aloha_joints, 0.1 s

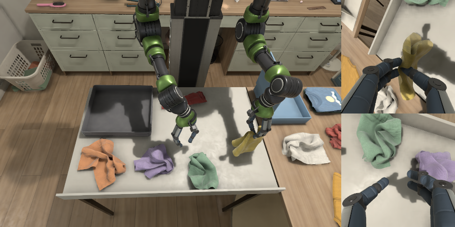R joints -15 -10 95 36 -68 67, 460 -75 90, 46 0 -89, 30 -94 16, 34, tips 0 -26 145, 12 25 146, -12 25 146. L joints 5 -10 108 15 -103 18, 466 221 155, 54 0 -84, -76 -42 -49, 0, tips 0 15 144, 12 -1 147, -12 -2 145. Torso joints 801. Base. Camera 828 -177 868, -55 5 -83, 4 100 3
[0.089, -0.167, 1.881, 0.267, -1.806, 0.311, 0.00, 0.000, 0.015, 0.144, 0.012, -0.001, 0.147, -0.012, -0.002, 0.145, -0.263, -0.178, 1.665, 0.621, -1.190, 1.178, 0.27, 0.000, -0.026, 0.145, 0.012, 0.025, 0.146, -0.012, 0.025, 0.146, 0.801, 0.000, 0.000, 0.000]

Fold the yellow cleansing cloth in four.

[0.086, -0.188, 1.894, 0.174, -1.786, 0.163, 0.00, 0.000, 0.001, 0.139, 0.012, 0.011, 0.141, -0.012, 0.007, 0.141, -0.263, -0.178, 1.664, 0.621, -1.190, 1.178, 0.27, 0.000, -0.026, 0.145, 0.012, 0.024, 0.146, -0.012, 0.025, 0.146, 0.801, 0.000, 0.000, 0.000]
